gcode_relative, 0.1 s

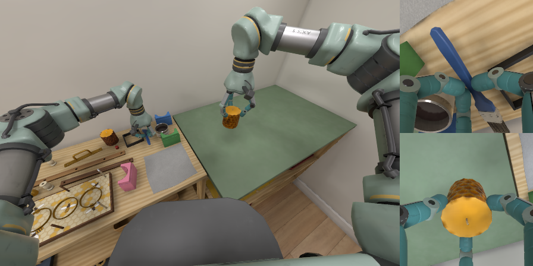R 510 -156 251, 0 0 -100, 49 87 0, 56, tips 0 -34 146, 29 18 146, -35 20 146. L 596 232 51, 0 0 -100, -44 90 0, 7, tips 0 15 131, 6 -7 131, -6 -8 130. Base. Head -4 45. Camera 108 -5 547, 70 -5 -71, -6 -100 0

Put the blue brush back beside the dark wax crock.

T1 G91 G1 X0.0 Y0.0 Z0.0 A0.0 B0.0 C0.0 S41.4
T2 G91 G1 X0.0 Y-0.1 Z-7.0 A0.0 B0.0 C0.0 S0.0
